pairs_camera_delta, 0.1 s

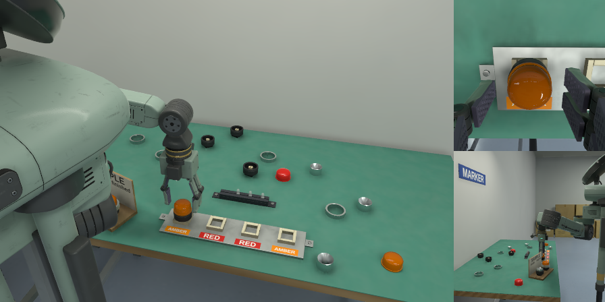R -118 131 1016, 0 85 52, 97 13 -21, 69. Base. Camera 716, 1 -85 -52

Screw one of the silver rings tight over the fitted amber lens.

position x=-1 y=-16 z=-8 rotation rx=+0.0 ry=+0.0 rz=+0.0
